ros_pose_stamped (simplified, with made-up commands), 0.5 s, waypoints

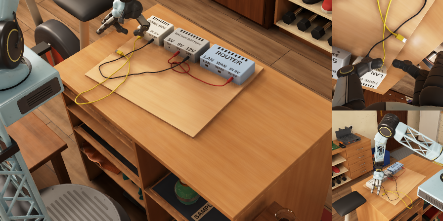R 654 192 83, 0 5 -100, -52 85 4, 23, tips 0 -24 158, 30 125 157, 0 22 160, -30 124 157. Camera -302 -1199 1380, 42 54 -72, 73 -68 -8
pose: {position: {x: 0.6539, y: 0.1920, z: 0.0826}, orientation: {x: -0.270, y: 0.962, z: 0.026, w: 0.009}}
gripper: {position: 0.0230}
thumb: {thumb_x: 0.0000, thumb_y: -0.0244, thumb_z: 0.1581}
index: {index_x: 0.0303, index_y: 0.1248, index_z: 0.1569}
middle: {middle_x: 0.0000, middle_y: 0.0219, middle_z: 0.1601}
ring: {ring_x: -0.0303, ring_y: 0.1243, ring_z: 0.1571}

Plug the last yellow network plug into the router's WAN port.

pose: {position: {x: 0.6160, y: 0.1911, z: 0.0826}, orientation: {x: -0.561, y: 0.826, z: 0.043, w: 0.014}}
thumb: {thumb_x: 0.0000, thumb_y: -0.0246, thumb_z: 0.1585}
index: {index_x: 0.0303, index_y: 0.1246, index_z: 0.1573}
middle: {middle_x: 0.0000, middle_y: 0.0222, middle_z: 0.1602}
ring: {ring_x: -0.0303, ring_y: 0.1247, ring_z: 0.1566}
